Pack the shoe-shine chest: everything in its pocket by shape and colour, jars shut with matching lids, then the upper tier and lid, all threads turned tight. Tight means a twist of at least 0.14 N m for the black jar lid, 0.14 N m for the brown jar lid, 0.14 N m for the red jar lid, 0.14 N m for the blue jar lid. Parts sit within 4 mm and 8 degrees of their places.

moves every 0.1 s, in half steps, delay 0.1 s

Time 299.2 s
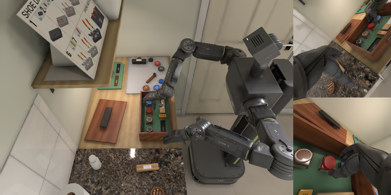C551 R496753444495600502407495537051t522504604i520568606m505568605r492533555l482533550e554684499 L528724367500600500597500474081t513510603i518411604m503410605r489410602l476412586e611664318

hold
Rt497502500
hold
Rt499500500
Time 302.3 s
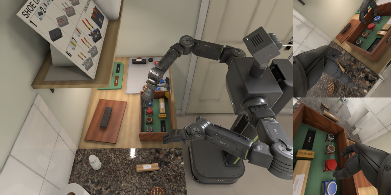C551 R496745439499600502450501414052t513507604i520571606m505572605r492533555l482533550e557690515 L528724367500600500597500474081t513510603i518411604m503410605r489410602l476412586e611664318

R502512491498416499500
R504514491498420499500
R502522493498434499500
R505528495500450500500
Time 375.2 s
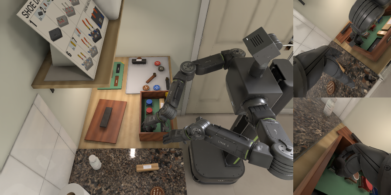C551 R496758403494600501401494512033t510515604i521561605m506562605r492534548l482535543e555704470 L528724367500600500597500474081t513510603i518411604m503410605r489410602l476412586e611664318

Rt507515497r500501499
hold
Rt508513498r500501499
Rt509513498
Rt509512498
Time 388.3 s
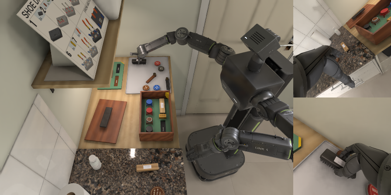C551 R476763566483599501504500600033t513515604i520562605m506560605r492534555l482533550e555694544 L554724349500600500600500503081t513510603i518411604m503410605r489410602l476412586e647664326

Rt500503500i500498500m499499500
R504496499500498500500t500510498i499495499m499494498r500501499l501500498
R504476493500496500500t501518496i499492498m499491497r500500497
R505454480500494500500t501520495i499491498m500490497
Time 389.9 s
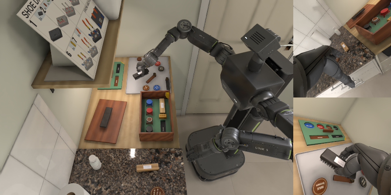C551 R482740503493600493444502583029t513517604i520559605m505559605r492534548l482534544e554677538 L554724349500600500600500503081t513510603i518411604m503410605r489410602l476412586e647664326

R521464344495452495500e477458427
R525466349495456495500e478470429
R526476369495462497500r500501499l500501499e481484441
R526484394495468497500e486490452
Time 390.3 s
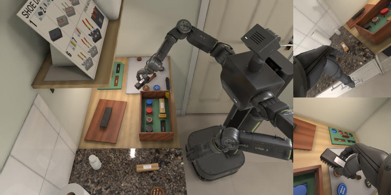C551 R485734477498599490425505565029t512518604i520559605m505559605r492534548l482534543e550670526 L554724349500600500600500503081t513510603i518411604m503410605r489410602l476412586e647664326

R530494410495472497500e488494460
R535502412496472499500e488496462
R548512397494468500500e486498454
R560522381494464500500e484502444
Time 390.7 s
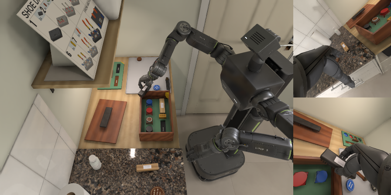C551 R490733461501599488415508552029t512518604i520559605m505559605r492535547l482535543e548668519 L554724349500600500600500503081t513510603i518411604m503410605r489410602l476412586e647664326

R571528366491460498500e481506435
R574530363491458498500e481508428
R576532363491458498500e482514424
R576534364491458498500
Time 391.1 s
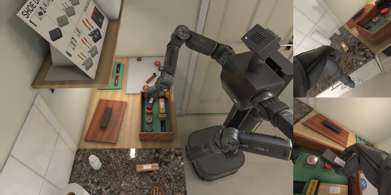C551 R501738438505599485405510531029t512518604i520559605m505559605r492535547l482535543e545668509 L554724349500600500600500503081t513510603i518411604m503410605r489410602l476412586e647664326

R576536364490458501500
R572540372490460501500
R558552398490468501500
R540564432494478500500
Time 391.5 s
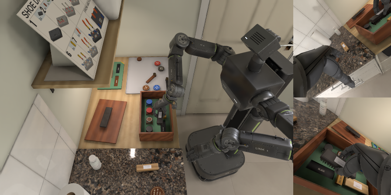C551 R513744416509598482401511507029t512518604i520559605m505559605r492535547l482535543e542672495 L554724349500600500600500503081t513510603i518411604m503410605r489410602l476412586e647664326

R520566466
R510560489
R504540499
hold
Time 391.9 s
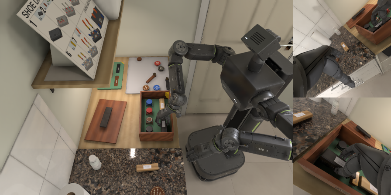C551 R517755409511598481401511500029t512518604i520559605m505559605r492535547l482535543e540679488 L554724349500600500600500503081t513510603i518411604m503410605r489410602l476412586e647664326

R502506501498500501500
hold
R501498504
hold
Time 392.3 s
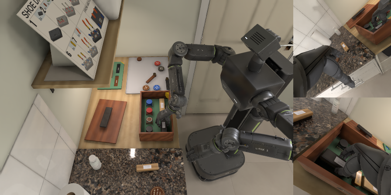C551 R517757409511597480401511500029t512518604i520559605m505559605r492535547l482535543e540681488 L554724349500600500600500503081t513510603i518411604m503410605r489410602l476412586e647664326

R499502504
R497508503502498499500
R495512505
R492508508
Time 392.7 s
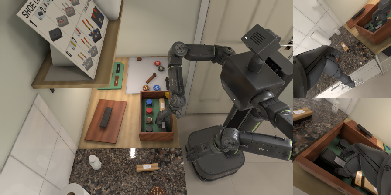C551 R517757409511598481401511499029t512518604i520559605m505559605r492535547l482535543e540682488 L554724349500600500600500503081t513510603i518411604m503410605r489410602l476412586e647664326

R492504510502500499500
hold
R502502506501500504500
R505506503503500512500e502496485
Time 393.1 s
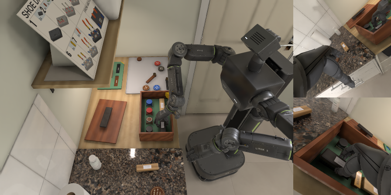C551 R516758410511598482401511499029t513517604i520559605m505559605r492535547l482535543e540682488 L554724349500600500600500503081t513510603i518411604m503410605r489410602l476412586e647664326

R508512500505500517500
R510518497505500517500
R508516498e498518486
R506510500502500506500
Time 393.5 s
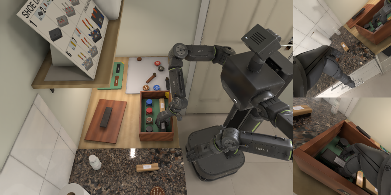C551 R516761410503599484400503499029t513517604i520559605m505559605r492535547l482535543e540682485 L554724349500600500600500503081t513510603i518411604m503410605r489410602l476412586e647664326

hold
hold
hold
hold
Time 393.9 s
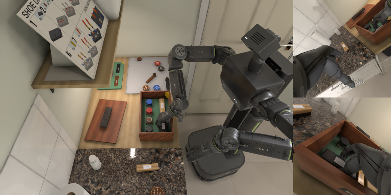C551 R517762409501599485400501499029t512517604i520559605m505559605r492535547l482535543e540684485 L554724349500600500600500503081t513510603i518411604m503410605r489410602l476412586e647664326

hold
hold
R501500504
R500500506
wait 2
R501500504
hold
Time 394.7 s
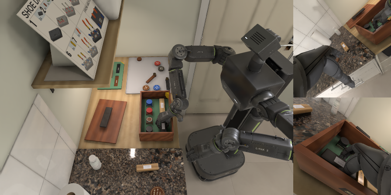C551 R517762410501599485400501499029t513517604i520559605m505559605r492535547l482535543e540684485 L554724349500600500600500503081t513510603i518411604m503410605r489410602l476412586e647664326

hold
R503500503t501511498i499495499m500494498r500501500
R503498503t499500500i500499500m500499500r500500499
Rt500499500i500501500m500501500r500499500
R503494503t500499500i500502500m500502500r500499500
R503472503t500499500i500502500m500502500
R502446506t500500499i500501500m499500500
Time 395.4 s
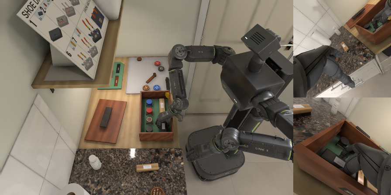C551 R517762410501599485400501499033t513515605i520560605m506560605r492534547l482535543e540684485 L554724349500600500600500503081t513510603i518411604m503410605r489410602l476412586e647664326

R495416522501500502500t500495500i500505500m500506500r500500501l500500501
R492400548502500501500t500493500i500508500m500509500r500501504l501498502e512438555
R481412586504500501500i500508500r500500504l500499503e514440587
R473436621506498500500r500499503l501499505e517454613
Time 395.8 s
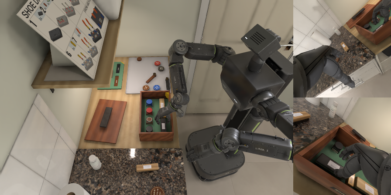C551 R516750413501599485400501500041t513512604i520565605m505566605r492535548l482535543e541677490 L554724349500600500600500503081t513510603i518411604m503410605r489410602l476412586e647664326

R465462645506498500500t500499500r500499505l500499504e520476633
R462476657508500500500e526490640
R461484661508500500500l500499502e534500640
R463488660508500500500e543506635
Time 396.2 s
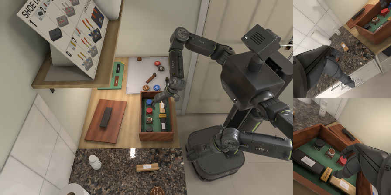C551 R511741434500599488400500499049t513508604i520570605m506570605r492534554l482533548e544671511 L554724349500600500600500503081t513510603i518411604m503410605r489410602l476412586e647664326

R463492660508500500500r500500501e548530636
R463498660508500500500e554544631
R461506661508500500500l500501501e558558621
R461512661508500500500e564562610
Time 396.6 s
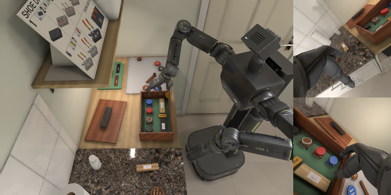C551 R504740461500600492400500499049t513508604i520570605m506570605r492534555l482532549e552675534 L554724349500600500600500503081t513510603i518411604m503410605r489410602l476412586e647664326

R463518660509500502500
R464522658509500502500
R464524658509500502500
R464524656509500502500
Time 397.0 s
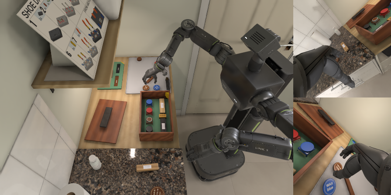C551 R498743488500600497400500498049t513508604i520570605m506570605r492534555l482533550e563685552 L554724349500600500600500503081t513510603i518411604m503410605r489410602l476412586e647664326

R462524657509500502500
R462526657511500501500
R462526657
R462524657508500500500
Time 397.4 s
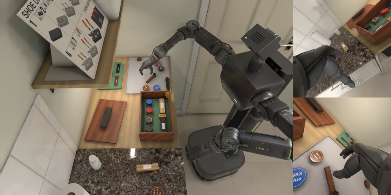C551 R491747514500600501400500498049t513508604i520570605m506570605r492534555l482533550e574692561 L554724349500600500600500503081t513510603i518411604m503410605r489410602l476412586e647664326

R464524656509500502500
R464524656509500502500
R464524656509500502500
R462524657509500502500
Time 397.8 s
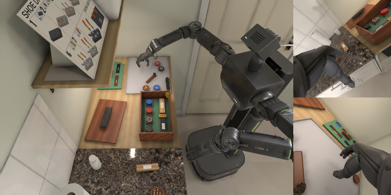C551 R485752540500600505400500498049t513508604i520570605m506570605r492534555l482533550e578696564 L554724349500600500600500503081t513510603i518411604m503410605r489410602l476412586e647664326

R461526653511500501500
R463528646
R470532617509500502500
R480534582
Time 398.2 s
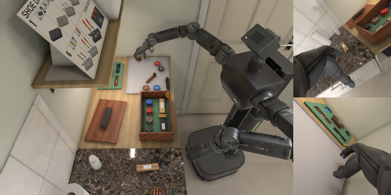C551 R479756567500600509400501497049t513508604i520570605m506570605r492534555l482533550e575697562 L554724349500600500600500503081t513510603i518411604m503410605r489410602l476412586e647664326

R489526544505500503500
hold
hold
hold
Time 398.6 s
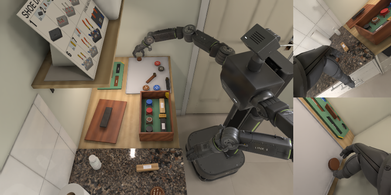C551 R476761578500599512400500497049t513508604i520570605m506570605r492534555l482533550e570699558 L554724349500600500600500503081t513510603i518411604m503410605r489410602l476412586e647664326

hold
hold
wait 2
R503498495
R502498493
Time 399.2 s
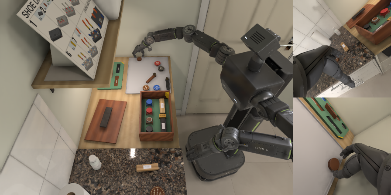C551 R476761578499599512400499497049t513508604i520570605m506570605r492534555l482533550e569699558 L554724349500600500600500503081t513510603i518411604m503410605r489410602l476412586e647664326

hold
hold
hold
R504508499
R505520497
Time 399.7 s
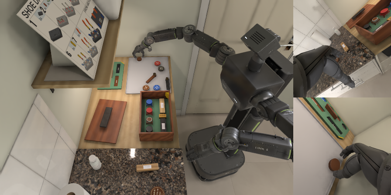C551 R476761577499599512400499497049t513508604i520570605m506570605r492534555l482533550e570699558 L554724349500600500600500503081t513510603i518411604m503410605r489410602l476412586e647664326

R505530497499500498500
R503530497t500503500i500497500m500497500
R502520499t500505500i500495500m500495500
R502512499t500505500i500495500m500495500
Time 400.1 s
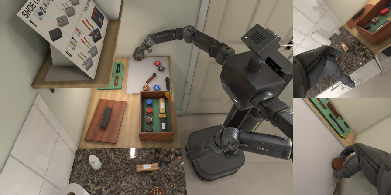C551 R476766577500599512400500497048t513509604i520570605m506570605r492534555l482533550e569700558 L554724349500600500600500503081t513510603i518411604m503410605r489410602l476412586e647664326

Rt500505500i500495500m500495500
Rt500504500i500495500m500495500
Rt500504500i500495500m500495500
R503496497502498499500t500502500i500499500m500498500
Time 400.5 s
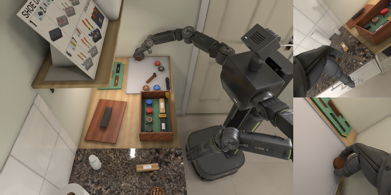C551 R476767577500599512400500497038t513514604i520564605m506564606r492534555l482533550e568701557 L554724349500600500600500503081t513510603i518411604m503410605r489410602l476412586e647664326

R505478486500494500500t500509498i500497499m500496498r500500499l501500499
R507460469500488500500t501516497i499495499m500493497r500500497l501500498
R512448429498472499500t501518496i499493498m499492497
R519448390497456497500t501515497i499493499m499491498l500500498
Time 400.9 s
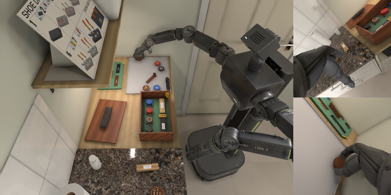C551 R476765575500599512400500495034t513516604i520562605m506563605r492534554l482533549e570700558 L554724349500600500600500503081t513510603i518411604m503410605r489410602l476412586e647664326

R524454360495444497500t501512498m500492498r500500498l500500498e520482513 Le498498501
R524458345495440497500t501514497m500491498r500500498
R525462341495438497500t501516497i499492499r500500498l500500498
R524464339495436497500t501517496m500490497r500500498
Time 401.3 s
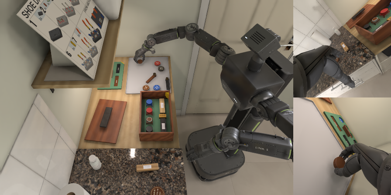C551 R479757555498599510405501468033t513516604i520562605m505563605r492534552l482533547e574697561 L554724349500600500600500503081t513510603i518411604m503410605r489410602l476412586e647664326

R524464339495434497500r500500498l500501498
R526464338495434497500t500517496r500500498
R526464338495436497500e461484471
R526464338496436499500r500501498l500501498e454484464
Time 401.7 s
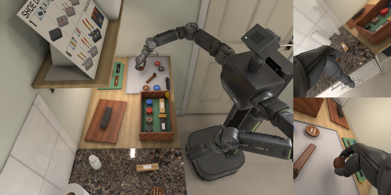C551 R482751528496600507423502436033t513516604i520562605m505562605r492534549l482534545e571695559 L554724349500600500600500503081t513510603i518411604m503410605r489410602l476412586e647664326

R524464339496436499500e447482456
R526466338496436499500e443484449
R524466339496436499500e438480437
R527468340496436501500r499501500
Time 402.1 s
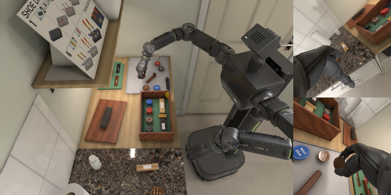C551 R486746501495600504451501413033t512516604i520562605m505562605r492534547l482535543e564693553 L554724349500600500600500503081t513510603i518411604m503410605r489410602l476412586e647663326

R524468347496438501500
R523474358497442503500
R519484383497452503500
R517492405499462502500
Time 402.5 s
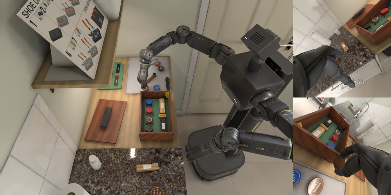C551 R489741475493600501485500401033t512516604i520562605m505562605r491535547l482535543e553690541 L554724349500600500600500503081t513510603i518411604m503410605r489410602l476412586e647664326

R517500405499462502500e459502430
R518508392499458502500t501511498i500495499m500493498r500501499e455506415
R520516369499448504500e451514391
R522524354499442504500t501514498i499494499m500492498e451520368
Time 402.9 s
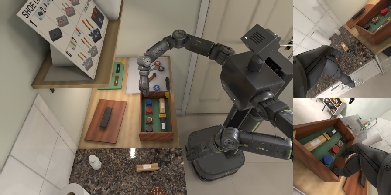C551 R491740458492600498509499400033t512516604i520562605m505562605r491535547l482535543e546691530 L554723349500600500600500503081t513510603i518411604m503410605r489410602l476412586e647664326

R524528345499440504500t501516497i499493499e459524351
R523530351498442507500t501518496i499492498m500491497e468528345
R521532375498450507500
R519532406499462504500
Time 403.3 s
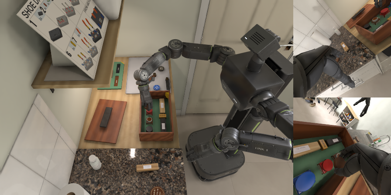C551 R494745433491599495542499409033t513516604i520562605m505562605r491536547l482535543e539694507 L554724349500600500600500503081t513510603i518411604m503410605r489410602l476412586e647664326

R513540445499478504500m500491498
R506542476
R503530495
R503516503500500500500t500512498i499495500m500493499
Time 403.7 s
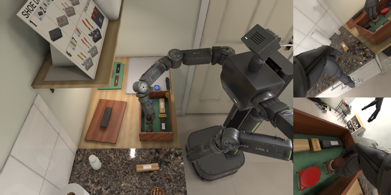C551 R496751420490599493557500418033t513516604i520561605m505562605r491536547l482535543e538699492 L554724349500600500600500503081t513510603i518411604m503410605r489410602l476412586e647664326

R503504503500500500500m500493498
Ri499495499
Rt501512498
hold
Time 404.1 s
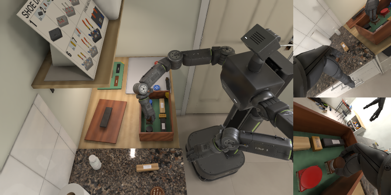C551 R496753420490599493557500418034t512516604i520562606m505563605r491536547l482535543e538700492 L554724349500600500600500503081t513510603i518411604m503410605r489410602l476412586e647664326

R501498504
R501500504
R502506506
R502512506501500498500
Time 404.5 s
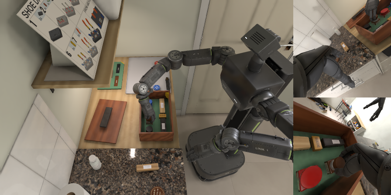C551 R496754420490599493557500418034t512516604i520562605m505562605r491536547l482535543e538700492 L554724349500600500600500503081t513510603i518411604m503410605r489410602l476412586e647664326

R502516506
R501516504501502498500
R503510503500516500500
R502504501500532500500e500488531
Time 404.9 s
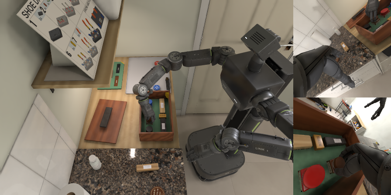C551 R496756421491599494557500417034t512516604i520562605m505562605r491536547l482535543e538702491 L554724349500600500600500503081t513510603i518411604m503410605r489410602l476412586e647664326

R503500503500556500500
R502500501500576500500
R501500502500590500500
R502500499498594501500t501514497i499494499e505432536
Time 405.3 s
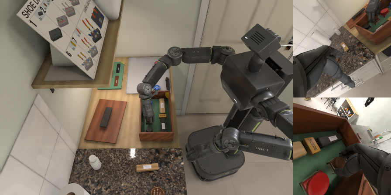C551 R496757421489599498527501404034t512516604i520562605m505562605r491536547l482535543e538699499 L554724349500600500600500503081t513510603i518411604m503410605r489410602l476412586e647664326

R502500499498596501500t501516497i499493499m500492498
R502500499498596501500t501518496i499492499m500491498e512402482
R502500499498594501500e514414465
R502500499498594499500e511442464
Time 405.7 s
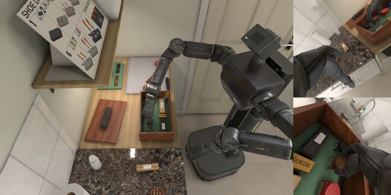C551 R496757421489599504472501404033t512516604i520561605m505562605r491536547l482535543e539686502 L554724349500600500600500503081t513510603i518411604m503410605r489410602l476412586e647664326

R502500499498596499500t502518496e503484472
R498500501498594501500e494520479
R498498501499584502500
R499498502499566502500
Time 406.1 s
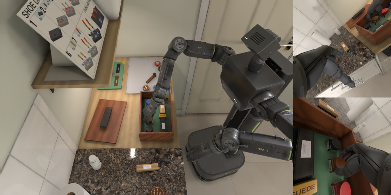C551 R496757421493599509427501431033t512516604i520561605m505562605r491536547l482535543e540680498 L554724349500600500600500503081t513510603i518411604m503410605r489410602l476412586e647664326

R499498502499542502500
Rt502515497i499494499m500492498
Rt502512498i499495499m500494498
hold
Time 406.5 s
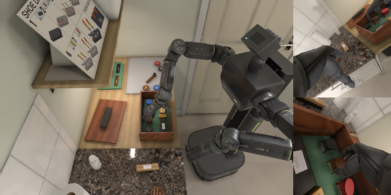C551 R496757421494599509413499450033t512516604i520561605m505562606r491536547l482535543e539681495 L554724349500600500600500503081t513510603i518411604m503410605r489410602l476412586e647664326

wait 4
R502500506
hold
R500500506
Rt500514497i499494499m500493498
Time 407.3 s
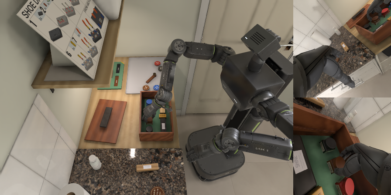C551 R496757421494599509413499450033t513516604i520562605m505562605r491536547l482535543e539682495 L554724349500600500600500503081t513510603i518411604m503410605r489410602l476412586e647664326

Rt500516497i498493499m500492498
R502500506t500518496i498492499m500491498
hold
R502500506498500499500t500511498i499494499m500494498
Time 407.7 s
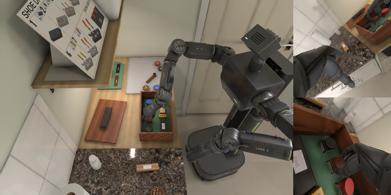C551 R496757421494599509413499450033t513516604i520562605m505562606r491536547l482535543e539682495 L554724349500600500600500503081t513510603i518411604m503410605r489410602l476412586e647664326

R502498506490500501500t500502500i500498500m500498500
R502498508482500503500t500499500i500501500m500501500
R503496510477500506500t500498500m500501500
R503496510478496504500t500498500i500502500m500502500
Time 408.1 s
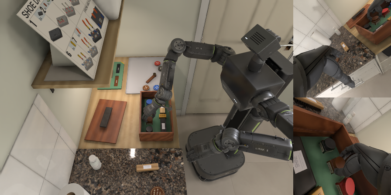C551 R496757421493600503413496451036t514515605i520563606m505563606r491536547l482535543e539682497 L554724349500600500600500503081t513510603i518411604m503410605r489410602l476412586e647664326

R502498508485484500500t500498500i500503500m500503500
R501500504495466495500t500496500i500505500m500505500r500500501l500500501
R502500501502444493500r500497503l500500503
R501498502505428495500t499498500r500498505l500499503e500508516
